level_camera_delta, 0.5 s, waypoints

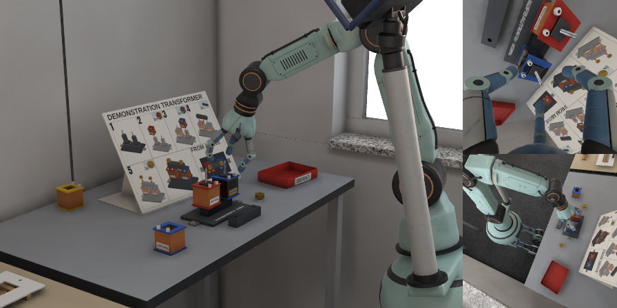R -14 568 1935, -30 93 21, -77 -37 53, 82, tips 0 -49 146, 42 24 147, -42 24 147. Base. Camera 717, 0 28 96, 100 1 0

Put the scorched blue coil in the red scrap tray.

R500565501500500501499t500500500i500500500m500500500 B500500500
